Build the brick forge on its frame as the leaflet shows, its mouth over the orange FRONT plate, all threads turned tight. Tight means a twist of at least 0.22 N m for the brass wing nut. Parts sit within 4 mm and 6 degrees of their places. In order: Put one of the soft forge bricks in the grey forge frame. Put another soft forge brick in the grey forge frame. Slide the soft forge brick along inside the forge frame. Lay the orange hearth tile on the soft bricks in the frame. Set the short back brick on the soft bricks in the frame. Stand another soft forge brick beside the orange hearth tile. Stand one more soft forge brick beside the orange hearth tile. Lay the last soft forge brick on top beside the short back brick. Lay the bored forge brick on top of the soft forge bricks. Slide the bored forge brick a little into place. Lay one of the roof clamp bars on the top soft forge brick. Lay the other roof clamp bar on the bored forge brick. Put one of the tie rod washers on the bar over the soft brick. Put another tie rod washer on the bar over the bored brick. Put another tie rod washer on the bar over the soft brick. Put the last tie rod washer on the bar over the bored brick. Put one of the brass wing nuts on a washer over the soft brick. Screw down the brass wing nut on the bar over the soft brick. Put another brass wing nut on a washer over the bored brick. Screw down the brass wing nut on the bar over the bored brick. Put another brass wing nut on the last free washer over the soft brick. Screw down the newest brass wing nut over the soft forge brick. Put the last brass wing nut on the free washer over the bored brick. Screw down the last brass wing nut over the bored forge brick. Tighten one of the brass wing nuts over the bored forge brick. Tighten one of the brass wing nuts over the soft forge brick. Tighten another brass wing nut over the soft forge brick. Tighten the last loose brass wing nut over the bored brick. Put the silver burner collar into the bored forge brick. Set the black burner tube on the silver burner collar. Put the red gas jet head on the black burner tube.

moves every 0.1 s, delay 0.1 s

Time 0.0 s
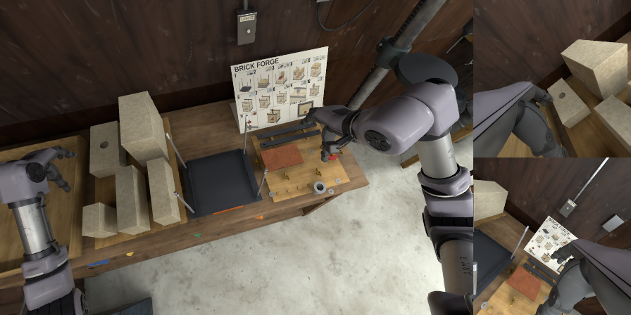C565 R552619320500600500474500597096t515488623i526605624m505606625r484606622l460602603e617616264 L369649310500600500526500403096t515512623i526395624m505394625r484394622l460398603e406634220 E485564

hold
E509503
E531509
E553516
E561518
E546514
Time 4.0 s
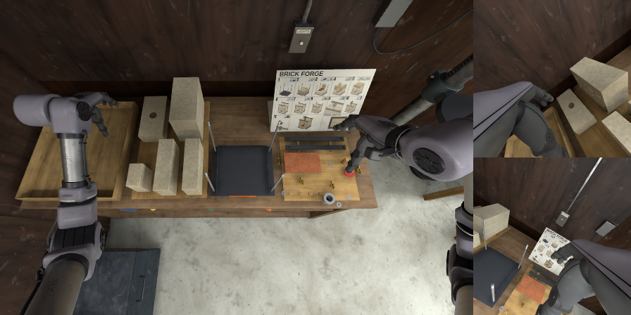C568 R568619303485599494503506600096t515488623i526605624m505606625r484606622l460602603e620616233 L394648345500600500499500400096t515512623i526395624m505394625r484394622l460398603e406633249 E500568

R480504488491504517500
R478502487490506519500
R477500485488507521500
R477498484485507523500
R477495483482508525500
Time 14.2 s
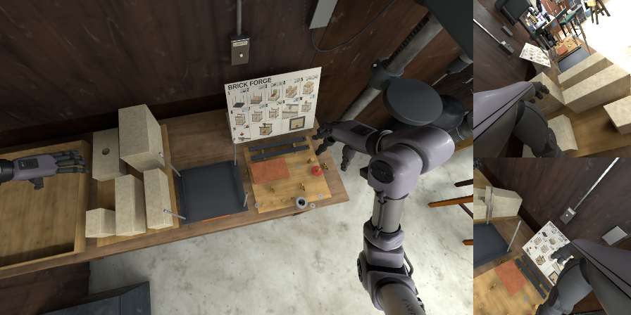C568 R573636309500600500452500588096t515488623i526605624m505606625r484606622l460602603e590643230 L358671304494600503410496457096t515531612i528377612m505376614r482376609l457382590e371607218 E500568

B543475438
B536479448
B527485462
R499501499500500500500 B517491476
hold
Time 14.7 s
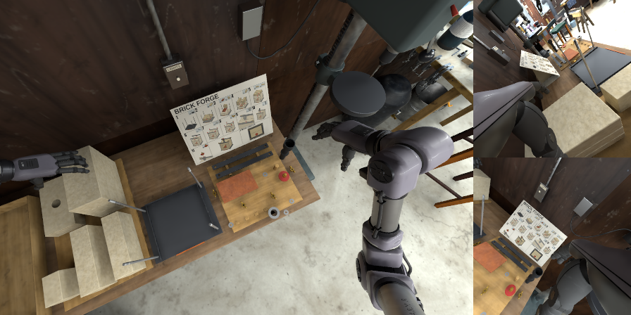C568 R566632305500600500452500588096t515488623i526605624m505606625r484606622l460602603e583640227 L350667300494600503410496456096t515531612i528377612m505376614r482376609l457382590e364604218 E500568

hold
hold
hold
hold
hold
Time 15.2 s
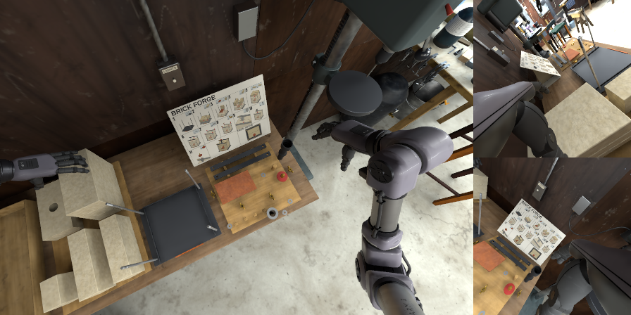C569 R568635308500600500450500586096t515488623i526605624m505606625r484606622l460602603e589642230 L353670297494600503411496454096t515531612i528377612m505376614r482376609l457382590e370606217 E500568

L500511501
L500522502500501500500t500499502m500502501r500501501l500502502
L502525502t500497504i500503503m500503502r500503503l501503503
L500523502500501500500t500494505i500501501m500502501
L499520501t500501500i500499500r500500501
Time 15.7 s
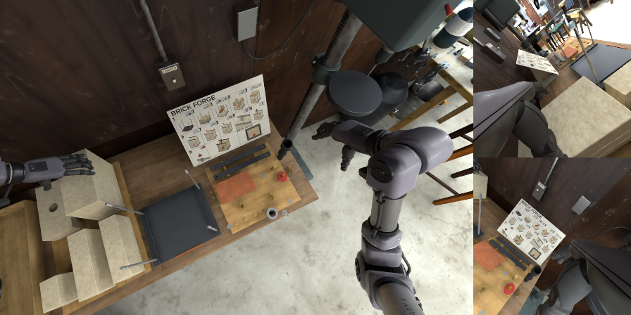C569 R568635308500600500450500586096t515488623i526605624m505606625r484606622l460602603e589642230 L353678297495600503411497455096t515528615i528378613m505378615r482378611l457384593e374611221 E500568

L501517500t500500501i500502501m500501501r500501501
L501511499t500495502i500504502m500502501
L500504500t500501499i500501501m500500501
Lt500499500i500499500
Lt500494503i500503501m500502500r500505503l501504503
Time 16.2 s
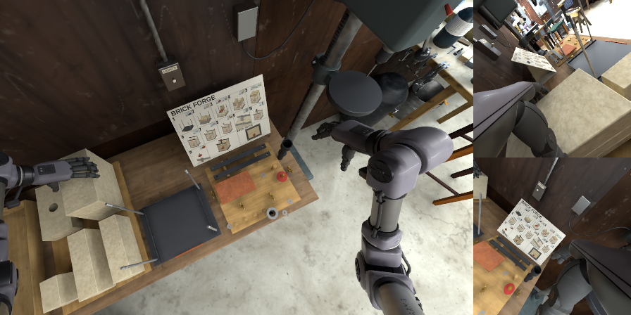C569 R568635308500600500450500586096t515488623i526605624m505606625r484606622l460602603e589642230 L353684297495600503411497455096t515526616i528380615m505379616r482379613l457385593e378615225 E500568

Lt500500501i500502502m500503502r500504503l501503502
Lt500499500i500504503m500505503r501506504l501504504
Lt500501499m500503503r501505503l501504504
Lt500499499i499505503m500504503r501506503
Lt500496501i499505503m500504503r501505503l501505503
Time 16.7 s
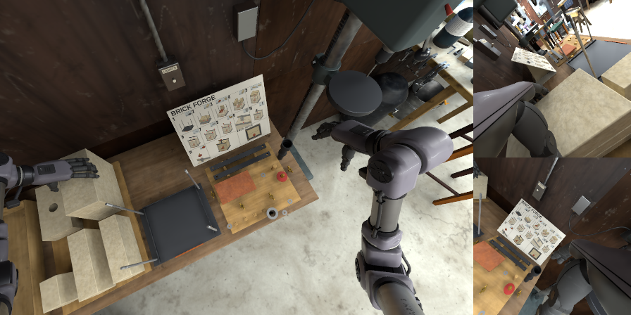C569 R568635308500600500450500586096t515488623i526605624m505606625r484606622l460602603e589642230 L354684298495600503411497455096t515524617i527383617m505383619r483386617l459390598e378615225 E500568

Lt500495502i500499500m500505503r500499500l501506504
Lt500495503m500505503r500499499l501506504
Li500499499m500502501l501505503
Lt500499501m500500499
Lt500501499l501504502
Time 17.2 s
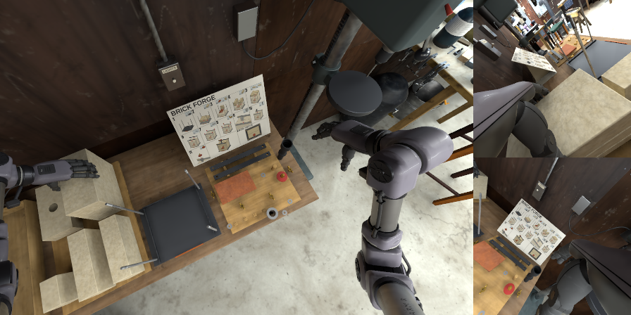C569 R568635308500600500450500586096t515488623i526605624m505606625r484606622l460602603e589642230 L354684298495600503411497455096t515518620i527383618m505386622r483386617l461400604e378615225 E500568

Lt500498501m500501500r500499500l501504502
Lt500495503m500501500
Lm500500501
Lt500494502m500500499l501503501
Lt500485504i500506503m500505501r500502501l498492495
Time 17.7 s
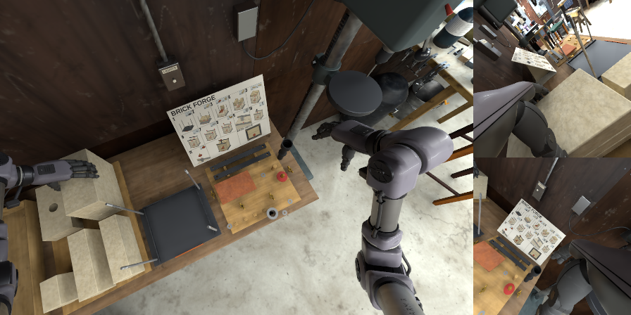C569 R568635308500600500450500586096t515488623i526605624m505606625r484606622l460602603e589642230 L353684297494600503411497455096t515516622i527383617m505385621r483385617l461403606e378615225 E500568

Lt500472505i499513505m500510502r500504502
Lt501461503i499519506m500514503r500506502l498493496
Li499519506r500507502
Lt501464503i499518506m500514503r500507502
Li499518506
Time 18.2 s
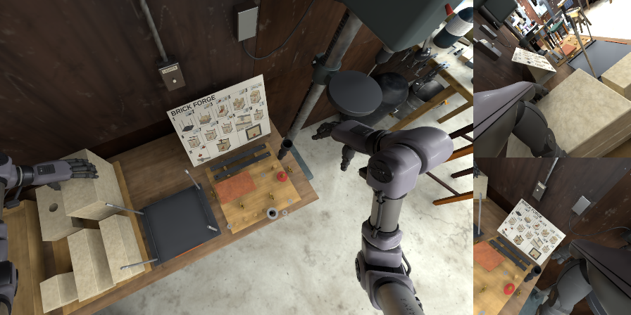C569 R568635308500600500450500586096t515488623i526605624m505606625r484606622l460602603e589642230 L353684297495600504411497455096t515510623i527385618m505386621r483386617l460395601e378615225 E500568

Li499518505r500506502
hold
L501498501
L503485502
L509471505500499501500i499517505r500506502
L523469512500497500500
L539476518500495500500
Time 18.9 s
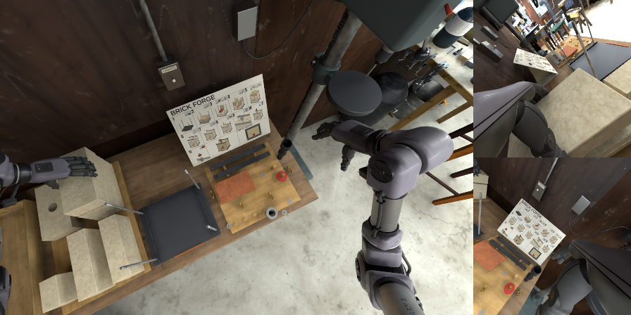C569 R568635308500600500450500586096t515488623i526605624m505606625r484606622l460602603e589642230 L356679298494600503411496455096t515510623i527386618m505386621r483386617l460395601e375613221 E500568

L550488522500495499500
L550497523500495499500
L550502523501494499500
L550503521501495500500
L551503513501496500500
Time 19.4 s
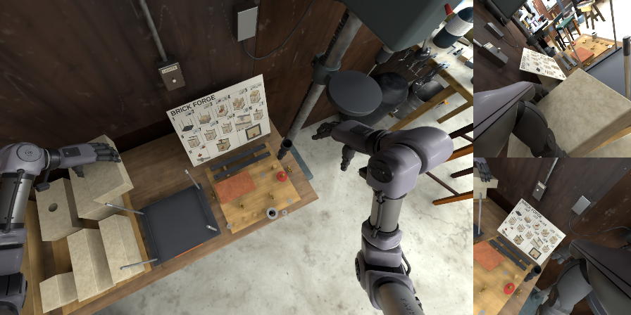C569 R568635308500600500450500586096t515488623i526605624m505606625r484606622l460602603e589642230 L381675309494600502416496446096t515510623i527386618m505386621r483386617l460395601e381621220 E500568

L551504504t501465503i499517505m500514502r500506502
L548506487500501500500i499517505r500506502
L544507473500503500500i500517505r500506502
L540507464500504499500t501466503i500517505r500506502
L539507462500505499500i500517505r500506502
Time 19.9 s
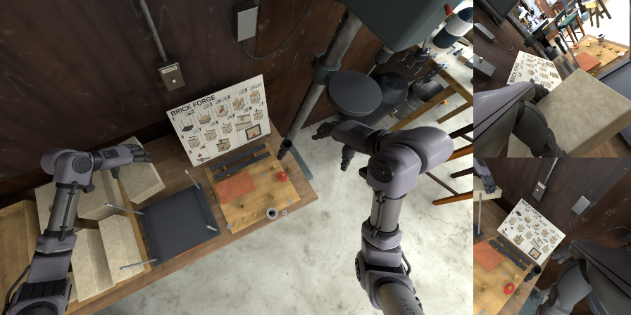C569 R569635308500600500450500586096t515488623i526605624m505606625r484606622l460602603e589642230 L405678309494600502417496444096t515510623i527386618m505386621r483386617l460395601e394635214 E500568

L539508462500505499500i500517505r500506502
L538508462500505499500i500517505r500506502
L538507462500505500500i500517505r500506502
L538508462500505500500i500517505r500506502
L538514464500505499500i500517505r500506502
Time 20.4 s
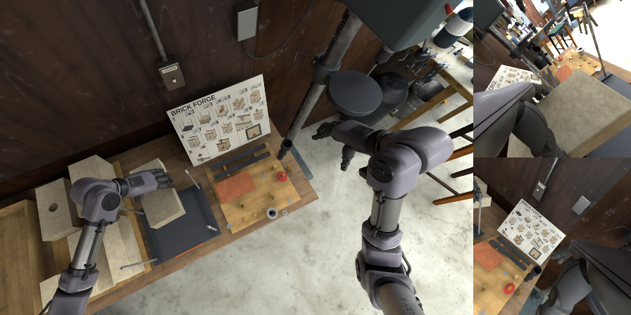C569 R568635308500600500450500586096t515488623i526605624m505606625r484606622l460602603e589642230 L429684286494600503412496452096t515510623i527386618m505386621r483386617l460395601e406642195 E500568

L536522469500504499500i500517505r500506502
L532532479i500517505r500506502
L526539488500501500500i500517505r499506502
L520536493i500517505r499506502
L514525495i500517505r499506502
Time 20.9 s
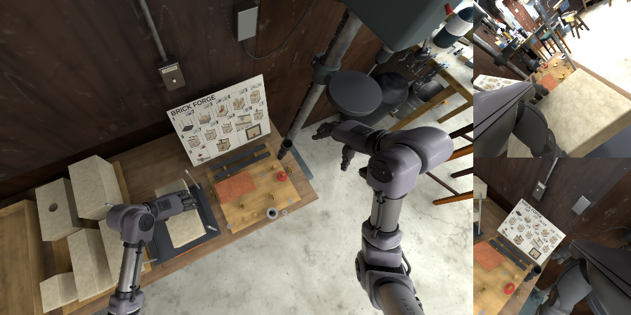C569 R568635308500600500450500586096t515488623i526605624m505606625r484606622l460602603e589642230 L447700271495600503410497457096t515510623i527386618m505386621r483386618l460395601e434648182 E500568

L507512498i500517505r499506502
L502501500501500499500i500517505r499506502
Li500517505r499506502
L499497500i500517505r499506502
Li500517505r499506502
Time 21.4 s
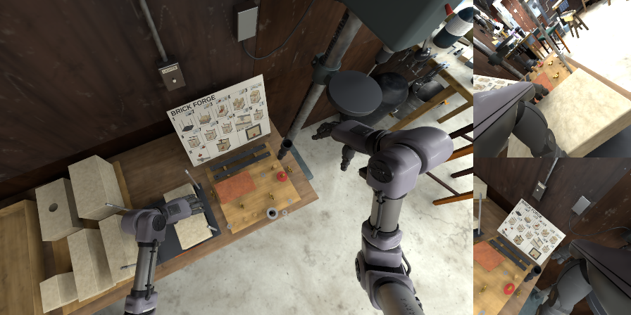C569 R568635308500600500450500586096t515488623i526605624m505606625r484606622l460602603e589642230 L451708270495600504410497457096t515510623i527386618m505386621r483386618l460395601e440649182 E500568

L500499500i500517505r499506502
L500502500501501501500i500517505r499506502
L501503500i500516505r499506502
L501503500t501466503i500517505r499506502
L500502501501500500500i500517505m500515502r499506502
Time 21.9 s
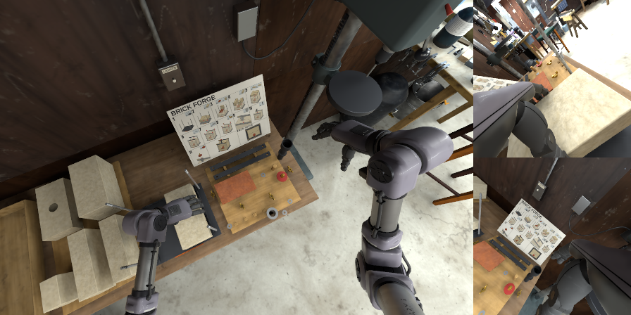C569 R568635308500600500450500586096t515488623i526605624m505606625r484606622l460602603e589642230 L451710270495600505409497458096t515510623i527386618m505386621r483386618l460395601e441649182 E500568

L499502501i500517505r499506502
L499503500i500516505r499506502
L500503500i500516505r499506502
L501502501i500516505r499506502
L501501503i500516505r499506502
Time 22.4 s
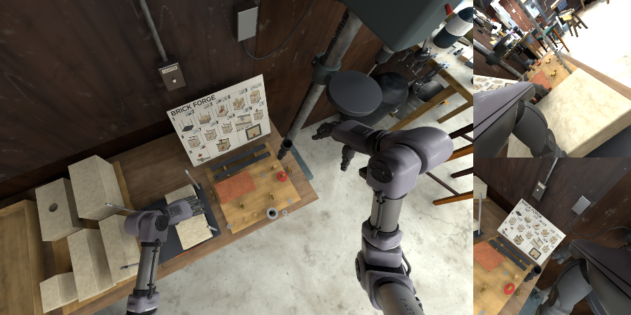C569 R568635308500600500450500586096t515488623i526605624m505606625r484606622l460602603e589642230 L451713270494600505409497458096t515510623i527386618m505387621r483387618l460395601e441649182 E500568

L501501504t501467503i500516505r499506502
L502502504i500516505r499506502
L501502502i500516505r499506502
L500503500i500516505r499506502
L499502500i500516505r499506502
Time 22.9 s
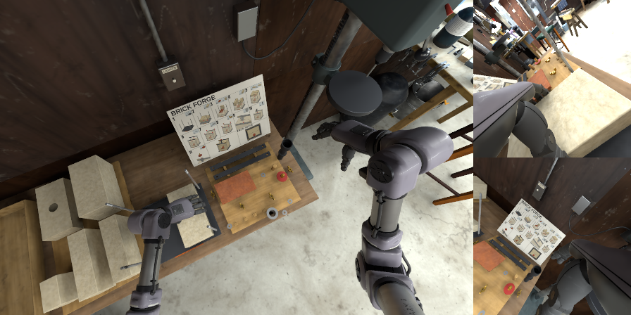C569 R569635308500600500450500586096t515488623i526605624m505606625r484606622l460602603e589642230 L452715271495600505409497458096t515510623i527386618m505387621r483387618l460395601e442649184 E500568

L500497500i500516505r499506502
Li500516505r499506502
Li500516505r499506502
Li500516505r499506502
Li501516505r499506502
Li501516505r499506502
L499500500t500475504i501512504m500511502r499505502
L499501500t500492502i500504502m500504501r500502501
Lt500500499i500499500m500499500r500499500
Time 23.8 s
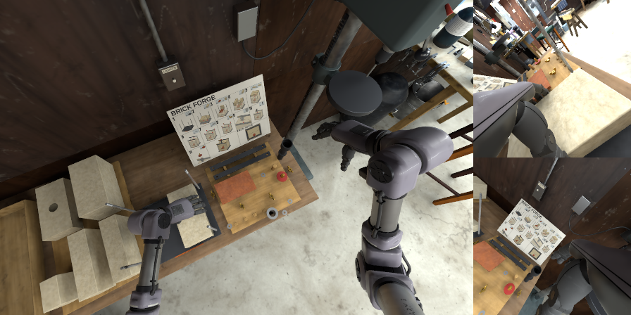C569 R568635308500600500450500586096t515488623i526605624m505606625r484606622l460602603e589642230 L452715271495600506409498458096t515511623i527386618m505387621r483387618l460395601e442649184 E500568

Lt500500499m500499499r500499499l500499499
L499500500t500500499i500500499m500499499r500499499l500498499
L500499499t500501500i500500499m500499499r500499499
L500496499t500503499i500498498m500497498r500497498l499497498
L499485499500498500500t500512496i501492494m500493495r499494495l499495496
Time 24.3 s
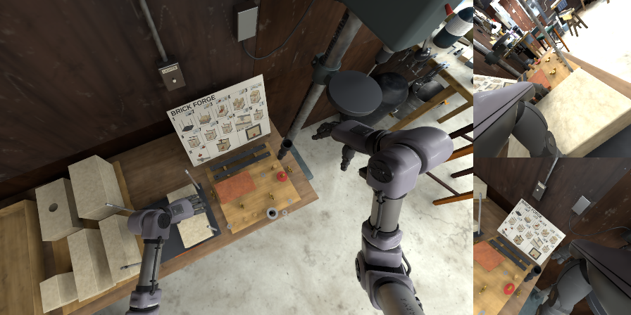C569 R568635308500600500450500586096t515488623i526605624m505606625r484606622l460602603e589642230 L452715271495600506409497458096t516513621i527384617m505384620r483385617l459393600e442649183 E500568

L497473500500496500500t500514493i501489492m500492494r499492494l498490491
L493468500500491500500t500513492i501492494l498491492
L490469500499485500500i500497498
L489472499499483500500t499509494i500501501l499497497
L489474500500482500500i500502502l499497497
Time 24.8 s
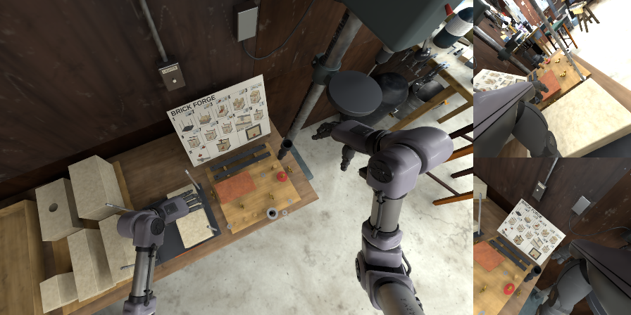C569 R568635308500600500450500586096t515488623i526605624m505606625r484606622l460602603e589642230 L449702271494600505416497446096t516519618i528374609m505376614r482377610l457385593e440648179 E500568

L488475500500482500500i500502502
L488474502500483500500i500502502
L487474505500483500500
L487475507500483500500
L486475511500483500500t500500499
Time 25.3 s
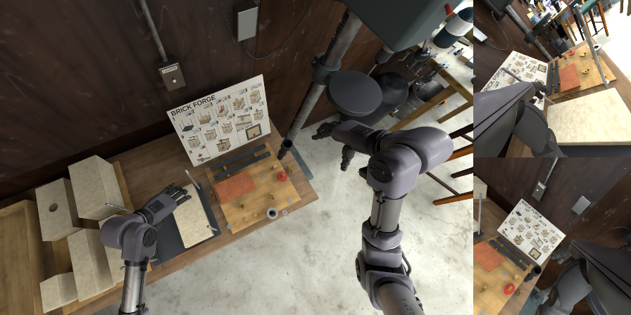C569 R568635308500600500450500586096t515488623i526605624m505606625r484606622l460602603e589642230 L443687272493600502439498421096t515530613i528376612m505376614r482376610l457382590e438646174 E500568

L486474515500482500500
L486474518500482500500
L486474521500482500500
L484474524500483500500
L484474527500483500500
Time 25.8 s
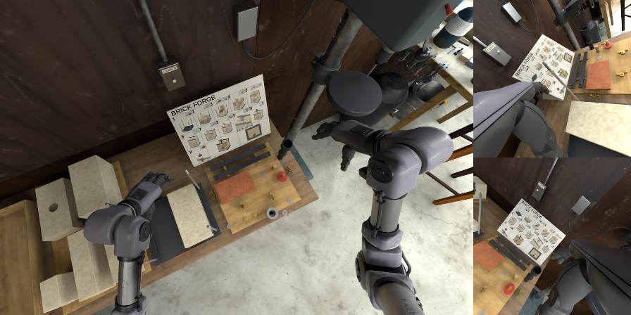C569 R568635308500600500450500586096t515488623i526605624m505606625r484606622l460602603e589642230 L436675279493600500466498406096t515530612i528377612m505376614r482376610l457382590e437649182 E500568

L483475529500483501500
L483474532500483501500
L483475532500483500500
L484476531500483500500
L488480524500487501500
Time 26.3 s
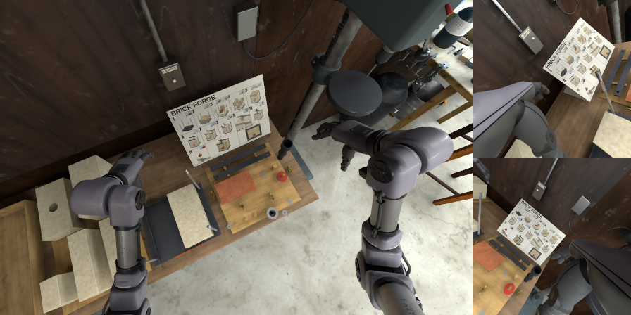C569 R568635308500600500450500586096t515488623i526605624m505606625r484606622l460602603e589642230 L425659296495600498502498400096t515530612i528377612m505376614r482376610l457382590e435651205 E500568

L492486517500491501500
L495493509
L498498503500499500500
hold
hold
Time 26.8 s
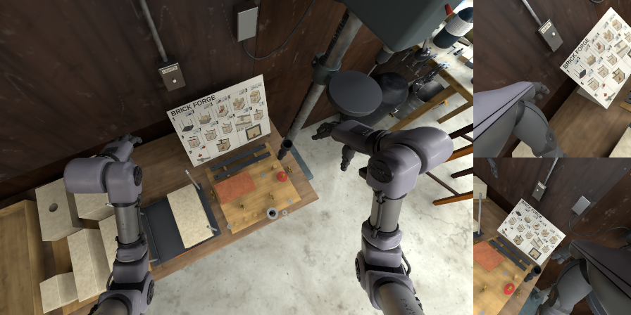C569 R568635308500600500450500586096t515488623i526605624m505606625r484606622l460602603e589642230 L421653304495600497517497401096t515530612i528377612m505376614r482376610l457382590e435651217 E500568

B500500501
B503497507
B508491519
B513485534
B518480547
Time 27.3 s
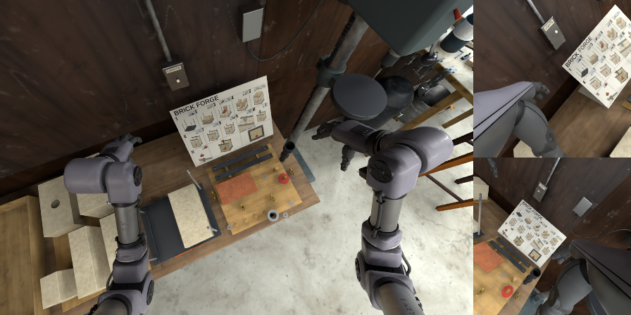C569 R566639311500600500449500586096t515488623i526605624m505606625r484606622l460602603e587646231 L419656306495600497518498402096t515530612i528377612m505376614r482376610l457382590e433654219 E500568

B523476557
B527472565
B528471570
B529470572
B529470573
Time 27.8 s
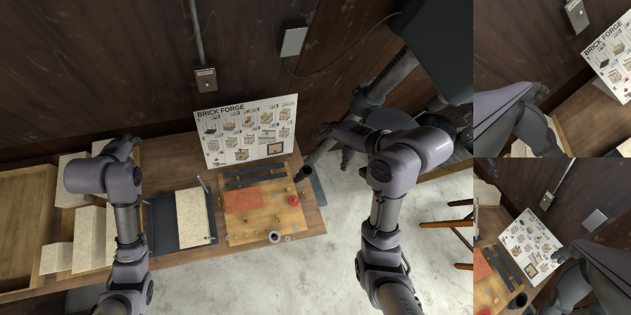C569 R565635312500600500447500585096t515488623i526605624m505606625r484606622l460602603e587642231 L418652304495600497519498402096t515530612i528377612m505376614r482376610l457382590e433651218 E500568

B528471569
B526474563
B522477555
B517482544
B512487531
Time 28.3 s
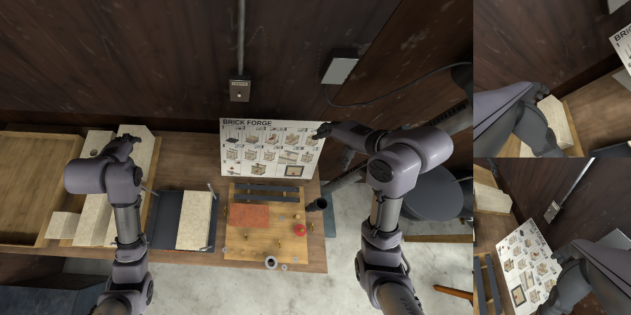C568 R564636312500600500448500585096t515488623i526605624m505606625r484606622l460602603e585643232 L417653306495600497518498402096t515530612i528377612m505376614r482376610l457382590e432652219 E500568

B506493517
hold
hold
hold
hold
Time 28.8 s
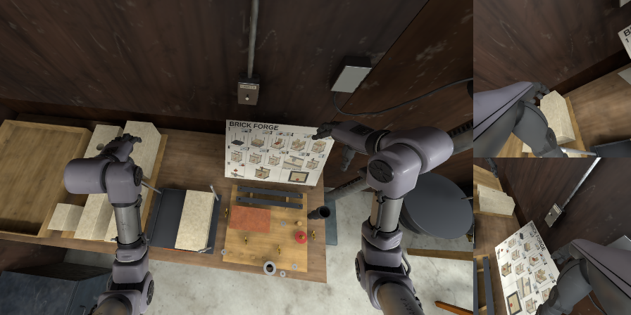C568 R568637309500600500450500586096t515488623i526605624m505606625r484606622l460602603e589644231 L421654305495600497516498401096t515530612i528377612m505376614r482376610l457382590e435652218 E500568

L497489505500497500500
L493481511500494500500
L487491520500489500500
L483507527500484500500
L481515531500483500500
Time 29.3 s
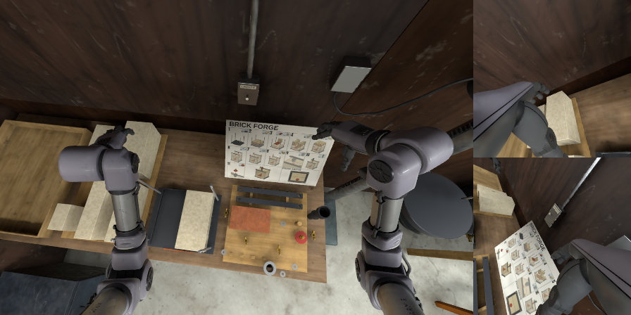C568 R568637309500600500450500586096t515488623i526605624m505606625r484606622l460602603e589644231 L417650312496600496529497404096t515530612i528377612m505376614r482376610l457382590e434651226 E500568

L480516532500483500500
L480516529500482501500
L481517528500482501500
L483518526501482500500
L483517523501482500500
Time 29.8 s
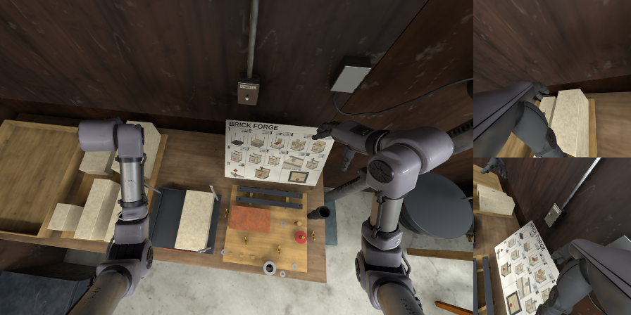C568 R568636309500600500450500586096t515488623i526605624m505606625r484606622l460602603e588644231 L407659328498600494559496419096t515530612i528377612m505376614r482376610l457382590e434647238 E500568

L484517519500482501500
L485517516500483501500
L487518513501482501500
L488517510501482501500
L490518507500482500500
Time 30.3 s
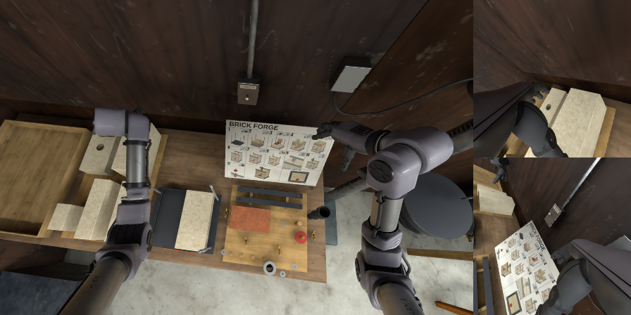C568 R568636309500600500450500586096t515488623i526605624m505606625r484606622l460602603e589644231 L398668337500600494583497444096t515530612i528377612m505376614r482376610l457382590e434642248 E500568

L490517504500482500500
L490516501500483500500
L491517500500483500500
L491517500500482501500
L493517500500483501500
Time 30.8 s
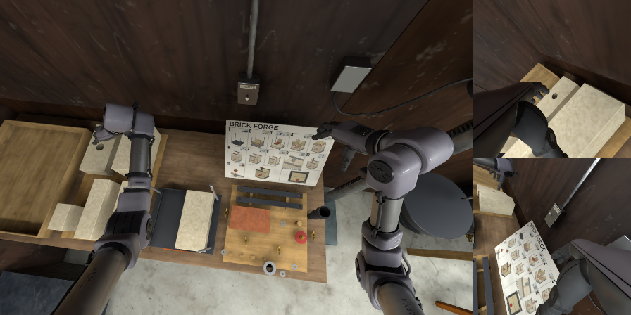C568 R568636309500600500450500586096t515488623i526605624m505606625r484606622l460602603e589644231 L393678339502600494597496475096t515530612i528377612m505376614r482376610l457382590e434638255 E500568

L495518500500488500500
L497520500500494500500
L498515500500498500500
L500507500
L500502501
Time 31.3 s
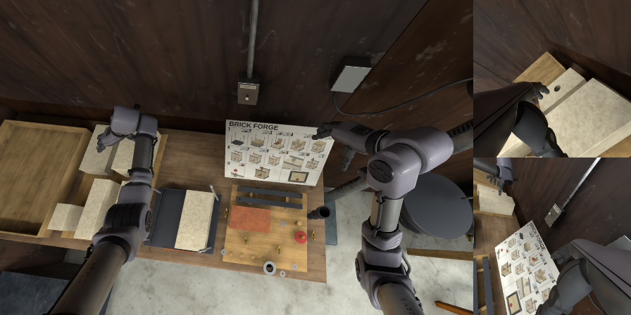C568 R568636309500600500450500586096t515488623i526605624m505606625r484606622l460602603e589644231 L391687339503600494599496490096t515530612i528377612m505376614r482376610l457382590e435634259 E500568

L500501500
hold
hold
L500511500
L501522500t500500502i500502501m500502501r500502501l500502502
L501526500t500497504m500501500r500503502l501503503
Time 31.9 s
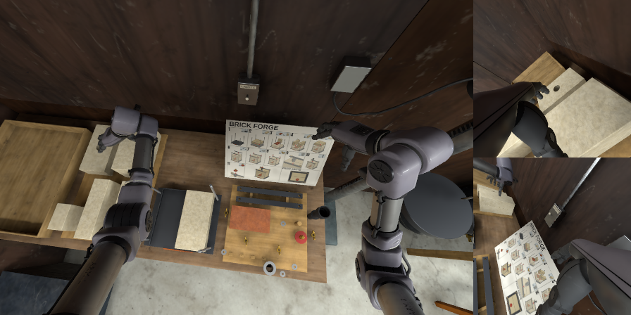C568 R568636309500600500450500586096t515488623i526605624m505606625r484606622l460602603e589644231 L391689339503600494599496490096t515530612i528377612m505376614r482376610l457382590e435634259 E500568

L500523500t500494504i500503502m500502501
L500521500t500501500i500500501m500501501r500500501
L500518500t500499501m500500501r500500501
L500510500t500494504i500503502m500502501
Lt500501500i500502501m500501501
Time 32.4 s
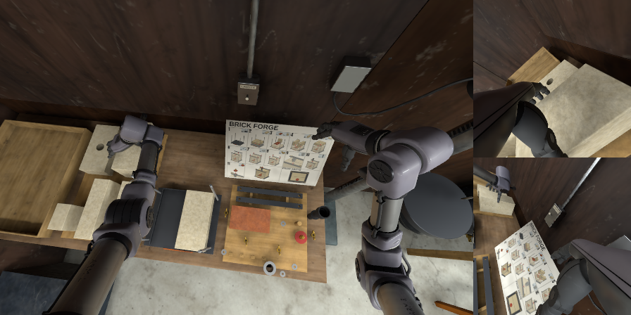C568 R568636309500600500450500586096t515488623i526605624m505606625r484606622l460602603e589644231 L391701339503600494599496490096t515528615i528378614m505378615r482378612l457385593e436632262 E500568

Lt500499501i500503502r500501500
L500500500t499494503i500505503m500503501r501506504l501505504
Lt500481508i499511505m500506502
Lt500469509i499516505m500509502
Lt500471507i499516505m500507502
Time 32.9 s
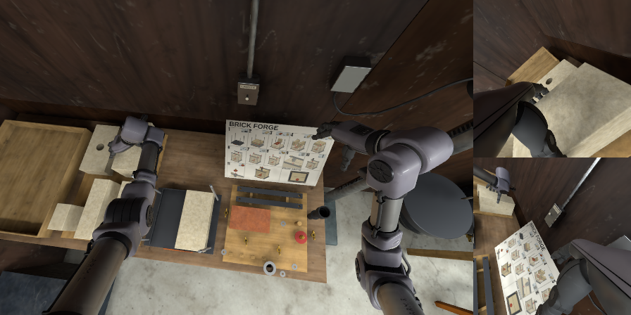C568 R568636309500600500450500586096t515488623i526605624m505606625r484606622l460602603e589644231 L391702339503600494599497490096t515519620i527383617m505381617r483383616l458389596e436632262 E500568

Lt501470504i498523508m500514506r500503501l500502502
Lt501468502i498524509r500507502l501505504
Lt501469502i498524509l502507505
Li498525508
Li498525508
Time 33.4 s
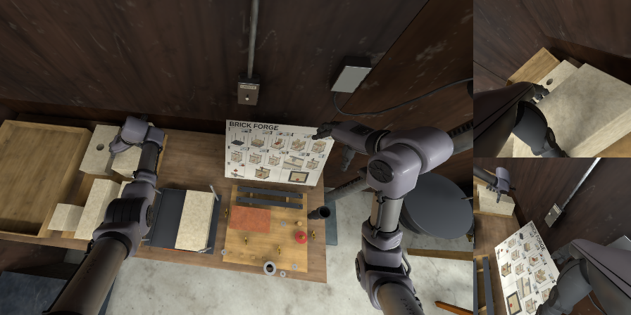C568 R568637309500600500450500586096t515488623i526605624m505606625r484606622l460602603e589644231 L391702339502600494599498490096t515510622i527385619m505386620r483386617l459394601e436632262 E500568

hold
hold
L502487500
L502470500i498524507m500510502
L499453502t502467503i499522506m500508501r500502501
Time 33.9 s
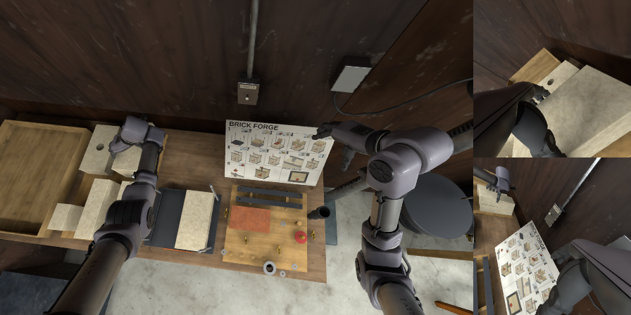C568 R568636309500600500450500586096t515488623i526605624m505606625r484606622l460602603e589644231 L391700338502600494599498490096t514512622i527387620m505388621r483388617l460397602e436633261 E500568

L497441503i499520505m500507501
L496438502
L493441500i499520505r500503501
L484446495
L475451491t503467503i499520506m500507501r499504502
